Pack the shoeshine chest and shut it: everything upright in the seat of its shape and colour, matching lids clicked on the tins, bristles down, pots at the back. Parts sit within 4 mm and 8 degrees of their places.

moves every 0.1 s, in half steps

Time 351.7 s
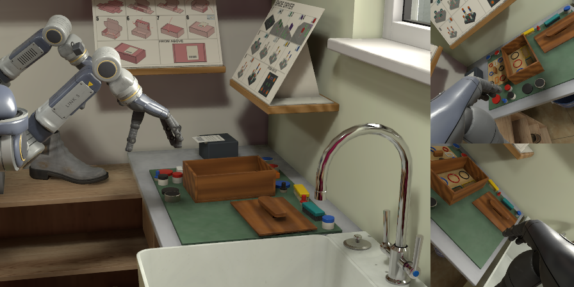C515 R463614663500600500589500545096t515488623i521606624m504606625r487607622l472604602e384613652 L421604732500600500411500455096t515512623i521394624m504394625r487393622l472396602e337593749

R499498498 L499498498
R499494498 L499494498
R499482498e500482500 L499480496e500484500
R499466496e500466500 L499464496e500466500
R499452496e502456501 L499452496e502456501
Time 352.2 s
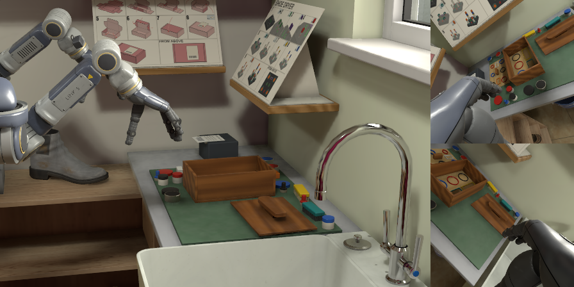C515 R463609663500600500589501545096t515488623i521606624m504606625r487607622l472604602e384609652 L421598732500600499411500455096t515512623i521394624m504394625r487393622l472396602e337589749

R499448496e504452501 L499448496e502454501
R499450498e502454501 L499450498e502454501
R499456498e502456501 L499454498e500458500
R499460498e500460500 L499458498e500462500
R499462496e500462500 L499462498e500464500
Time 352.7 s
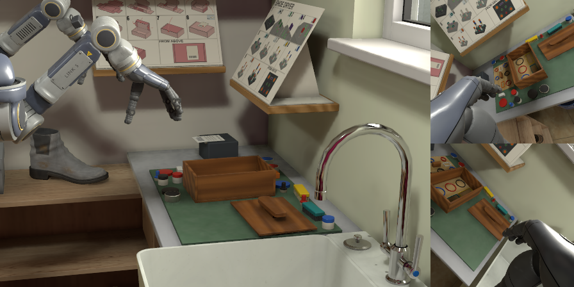C515 R463596663499600500589501545096t515488623i521606624m504606625r487607622l472604602e384596652 L421585732500600499411500455096t515512623i521394624m504394625r487393622l472396602e337576749

R499472496e499470498 L499472496e498470499
Re497486497 Le498484499
R499498498
hold
hold
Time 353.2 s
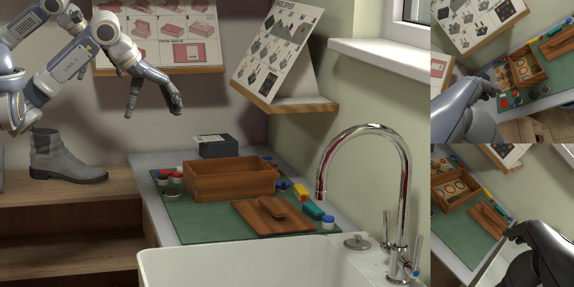C515 R463594663500600500589501545096t515488623i521606624m504606625r487607622l472604602e384593652 L421583732500600500411500455096t515512623i521394624m504394625r487393622l472396602e337572749

L499496498
R499500489 L499500496
R504520459504500495500 L503518488503500497500
R511542428505500491500 L508538479504500493500
R513552414505500491500 L511544478504500493500
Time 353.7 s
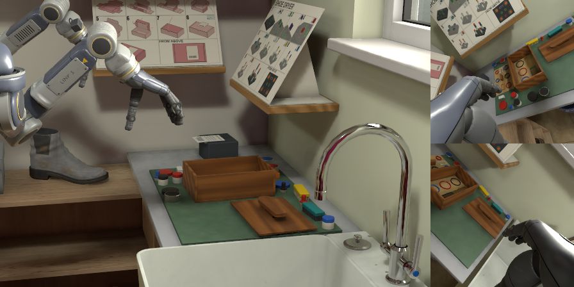C515 R464600653504600502589496545096t515488623i521606624m504606625r487607622l472604602e384598650 L423589730503600501411503455096t515512623i521394624m504394625r487393622l472396602e336576749

R513552412505500489500 L511546478504500493500
R513552412505500489500e504544478 L511548478504500493500
R513552414505500491500e508540481 L511548478505500491500
R511552414505500491500e514542479 L511546478505500491500
R511554414505500489500e518544474 L509546478504500493500
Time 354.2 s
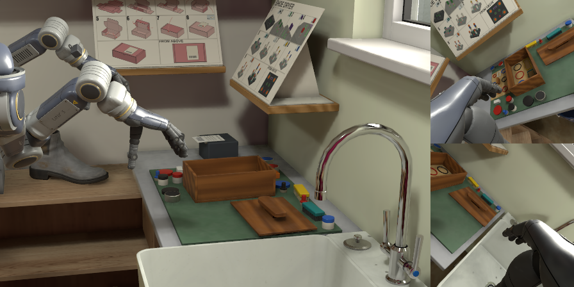C515 R468615630514599507588485545096t515488623i521606624m504606625r487607622l472604602e386610644 L426602725511599505411512455096t515512623i521394624m504394625r487393622l472396602e335586747

R513554414505500489500e522542473 L511546478504500493500
R513552412505500491500e530538475 L511546478504500493500
R513552414505500491500e534536475 L511546478504500493500
R513552414505500489500e535536473 L510546480504500493500
R513552414505500489500e540534470 L510546480505500491500
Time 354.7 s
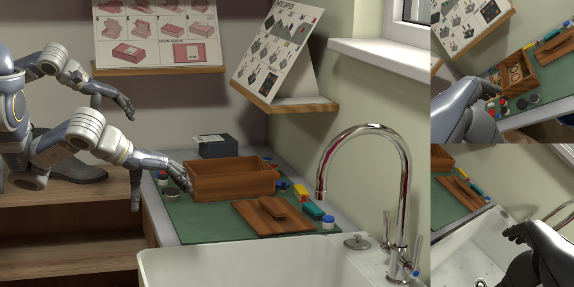C515 R472630606523597512586474544096t515488623i521606624m504606625r487607622l472604602e394621637 L430616720517598509412520456096t515512623i521394624m504394625r487393622l472396602e335596744

R513552414505500489500e545530467 L509546478505500491500
R512554416505500491500e546530463 L509546478504500493500
R511550420505500491500e543530460 L510544480502500492500
R506530450 L506526487
hold
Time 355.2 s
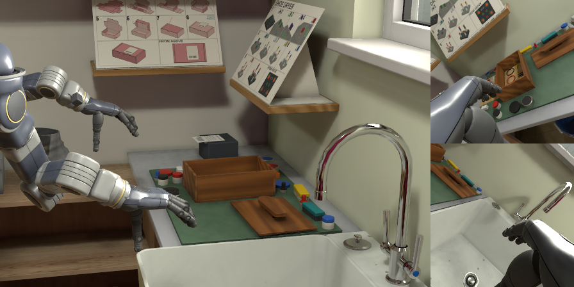C515 R475641588530594515584466543096t515488623i521606624m504606625r487607622l472604602e405629627 L432626716523597511414526456096t515512623i521394624m504394625r487393622l472396602e333605740

R498498499501500498500 L498500499
hold
hold
hold
hold
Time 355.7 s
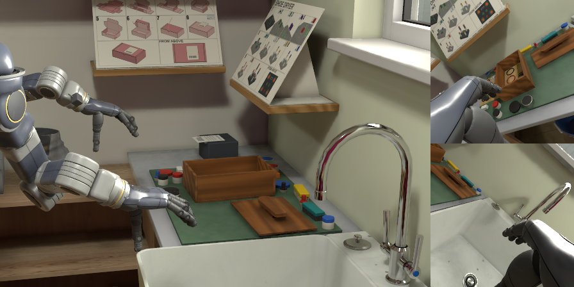C515 R474641588531594515584466543096t515488623i521606624m504606625r487607622l472604602e405629628 L432626716523597511414526456096t515512623i521394624m504394625r487393622l472396602e333605740

L497496495
hold
hold
L499498498
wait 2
Le504512493
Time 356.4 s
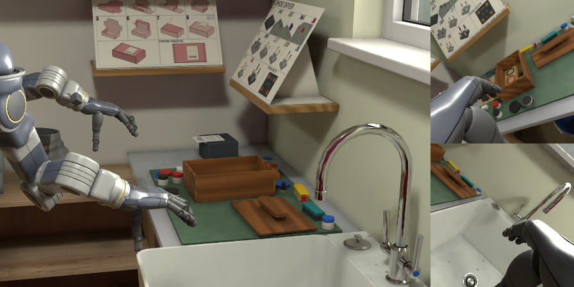C515 R474641589531594515584466543096t515488623i521606624m504606625r487607622l472604602e405629628 L432626716523597511414526456096t515512623i521394624m504394625r487393622l472396602e334605740

Le505546474
Le511574455
Le514578446
Le519574441
Le521570435
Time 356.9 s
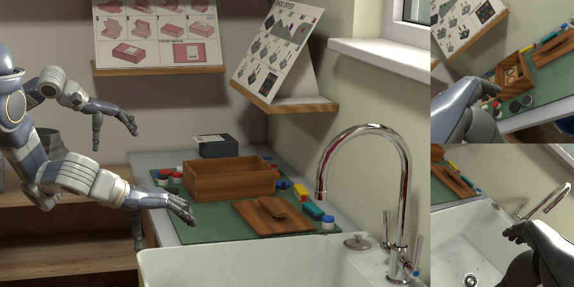C515 R474641589531594515584466543096t515488623i521606624m504606625r487607622l472604602e405629628 L432626715523597511414526456096t515512623i521394624m504394625r487393622l472396602e336623728

Le525562436
L499498498e527554437
Le527548435
Le527540435
Le526534439
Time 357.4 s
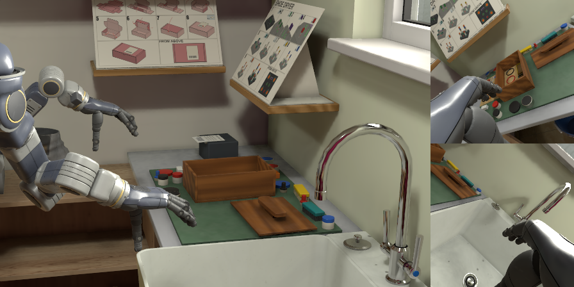C515 R474641588531594515584466543096t515488623i521606624m504606625r487607622l472604602e405629628 L432626715523597511414526456096t515512623i521394624m504394625r487393622l472396602e343637710

Le527528443
Le525522449
Le524518455
Le521514458
Le516508467
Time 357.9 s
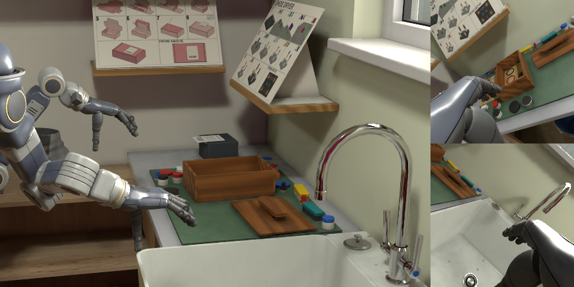C515 R474641588531594515584466543096t515488623i521606624m504606625r487607622l472604602e405629628 L432626715523597511414526456096t515512623i521394624m504394625r487393622l472396602e349643696

hold
L498500499
hold
hold
hold
Re489512486
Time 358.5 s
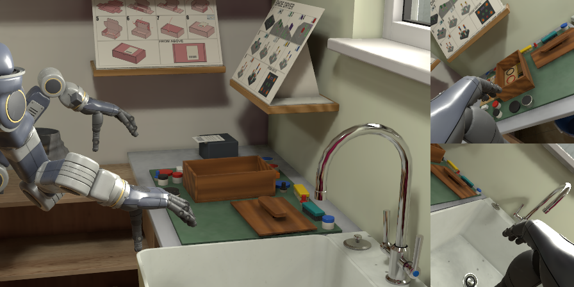C515 R474641588531594515584466543096t515488623i521606624m504606625r487607622l472604602e405629628 L432626715523597511414526456096t515512623i521394624m504394625r487393622l472396602e350644694

Re471532464
Re456540450
Re452538442
Re455534441
Re459528440
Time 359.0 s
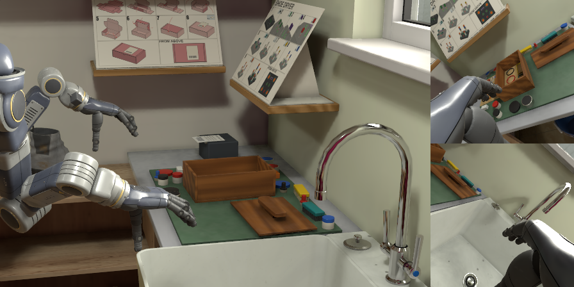C515 R474641588531594515584466543096t515488623i521606624m504606625r487607622l472604602e394638615 L432626715523597511414526456096t515512623i521394624m504394625r487393622l472396602e350644694

Re464522444
Re471518448
R498500499e476514453
Re479510458
R498498499500500500500e484508462
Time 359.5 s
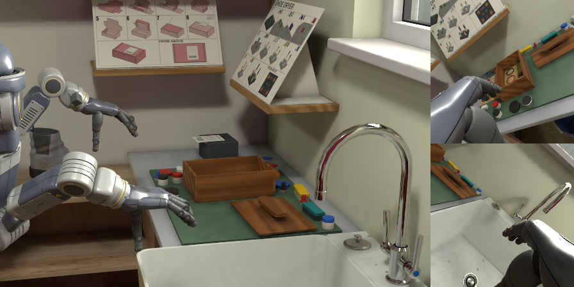C515 R474641588531594515584466543096t515488623i521606624m504606625r487607622l472604602e385643601 L432626715523597511414526456096t515512623i521394624m504394625r487393622l472396602e350644694

Re487506467
Re489504472
hold
hold
hold
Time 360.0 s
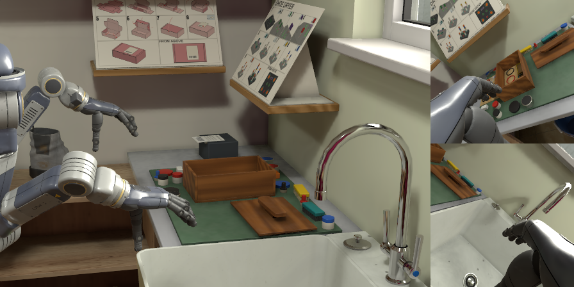C515 R474641588530594515584466543096t515488623i521606624m504606625r487607622l472604602e383644596 L432626715523597511414526456096t515512623i521394624m504394625r487393622l472396602e350644694

B502502496
B506508487
B513515474
B520522461
B526528449
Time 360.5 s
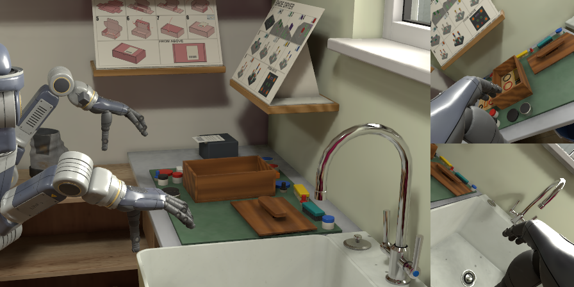C515 R474641586532594513587466536096t515488623i521606624m504606625r487607622l472604602e383644601 L441625716524597510411526463096t515512623i521394624m504394625r487393622l472396602e358644702

B530533440
R501500502 B534536434
B537539429
B538540426
B537539426
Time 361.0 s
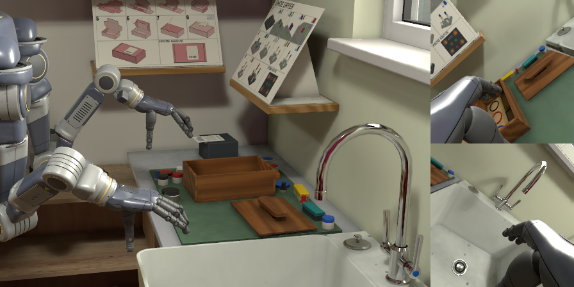C515 R471641583534594504593466513096t515488623i521606624m504606625r487607622l472604602e387644620 L473626717526597503404526487096t515512623i521394624m504394625r487393622l472396602e389644724

B536537430
B533535435
B529532442
B524527451
B519521463
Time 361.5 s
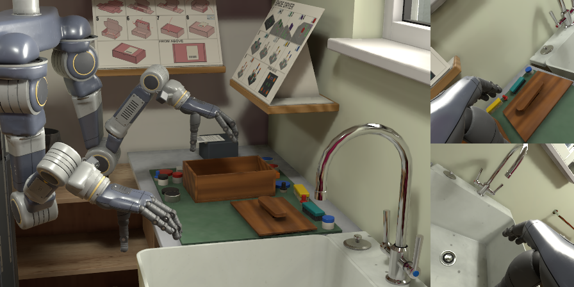C515 R469641580534594496594466490096t515488623i521606624m504606625r487607622l472604602e395644636 L502626710525597497404526510096t515512623i521394624m504394625r487393622l472396602e421644736

B512514475
B506506488
hold
hold
hold
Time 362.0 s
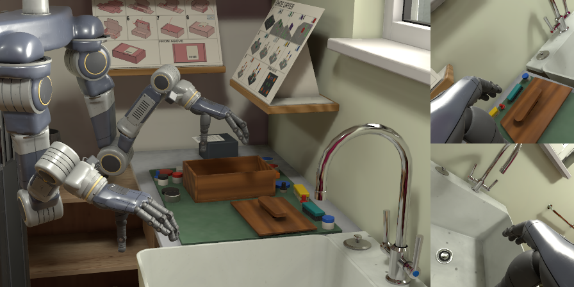C515 R467641578534594495593466486096t515488623i521606624m504606625r487607622l472604602e398644638 L507626706525597496405526515096t515512623i521394624m504394625r487393622l472396602e428644737

hold
hold
hold
hold
hold
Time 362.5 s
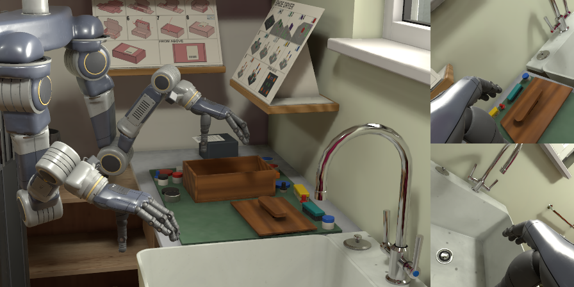C515 R468641579534594495593466486096t515488623i521606624m504606625r487607622l472604602e398644638 L507626707525597496404526515096t515512623i521394624m504394625r487393622l472396602e428644737

hold
Li499500500m500510500r500504501
Li497500500m500534493r500524499l501512505
Li495500500m501555471r501557481l504543504
Li495500500m502548457r502559455l507562480
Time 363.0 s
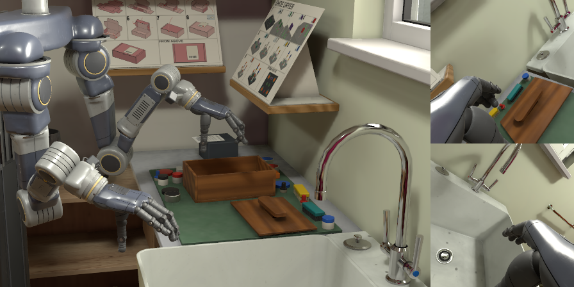C515 R468641579534594495593466486096t515488623i521606624m504606625r487607622l472604602e398644638 L507626707525597496404526515084t515512623i518395624m504431616r487423619l473413608e428644737

Lm502526462r503537450l505549456
Lr501511468l503521457
Lm500503492l500501476
Lm500500495r500500498l500499493
Lr501500498l500499497
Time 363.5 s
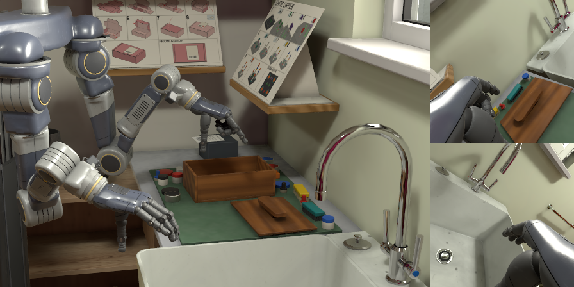C515 R468641579534594495593466486096t515488623i521606624m504606625r487607622l472604602e398644638 L507626707525597496404526515071t515512623i515395624m506457576r490461570l478461561e428644737

L499500502t500498501i500506502r500499496
L514506510504498499500t500489502i500516502l501500499
L534514520509494498500t500488501i500516501
L555524533511490499500t500487501i500511500
L569536543513488500500t500492500i500510499
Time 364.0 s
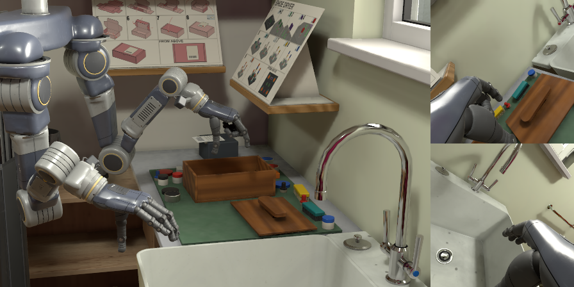C515 R468641579534594495593466486096t515488623i521606624m504606625r487607622l472604602e398644638 L515629711526597502404525512052t515500626i515412625m506456575r490460566l479461560e430643739

L576544547513490500500i500512500
L576546547513490498500t500497498i500511500
L576548547513490498500t500491499i500505500
L576548547513490498500t500489500i500503500
L576548547513490498500t500488500
